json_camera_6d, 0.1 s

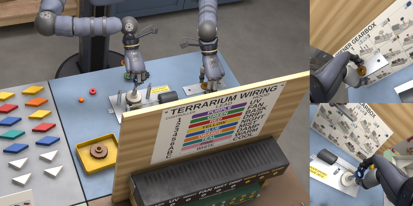R -74 -98 1888, -13 62 78, 35 76 -55, 24, tips 15 27 125, 24 66 126, 6 65 125, -10 42 56, -22 42 51. L 195 -63 1821, -12 63 76, -37 -74 56, 39, tips 16 -19 124, 24 -72 126, 7 -73 125, -10 -43 56, -22 -42 51. Camera 1571, 13 -62 -78
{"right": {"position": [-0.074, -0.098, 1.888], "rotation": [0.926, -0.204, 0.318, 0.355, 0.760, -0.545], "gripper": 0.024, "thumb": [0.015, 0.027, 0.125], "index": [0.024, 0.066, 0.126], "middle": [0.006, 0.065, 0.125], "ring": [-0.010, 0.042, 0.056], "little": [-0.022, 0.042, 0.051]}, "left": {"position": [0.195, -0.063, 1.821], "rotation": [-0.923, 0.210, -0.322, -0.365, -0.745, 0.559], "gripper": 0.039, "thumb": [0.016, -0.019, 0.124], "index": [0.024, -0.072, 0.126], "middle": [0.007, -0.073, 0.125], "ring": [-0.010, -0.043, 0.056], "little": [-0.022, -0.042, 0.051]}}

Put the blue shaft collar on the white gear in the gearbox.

{"right": {"position": [-0.075, -0.097, 1.891], "rotation": [0.926, -0.204, 0.318, 0.354, 0.759, -0.546], "gripper": 0.009, "thumb": [0.016, 0.038, 0.122], "index": [0.023, 0.059, 0.124], "middle": [0.006, 0.061, 0.124], "ring": [-0.010, 0.041, 0.057], "little": [-0.022, 0.042, 0.051]}, "left": {"position": [0.195, -0.064, 1.820], "rotation": [-0.923, 0.211, -0.322, -0.365, -0.745, 0.559], "gripper": 0.024, "thumb": [0.017, -0.039, 0.120], "index": [0.023, -0.062, 0.123], "middle": [0.007, -0.065, 0.123], "ring": [-0.010, -0.043, 0.056], "little": [-0.022, -0.042, 0.051]}}
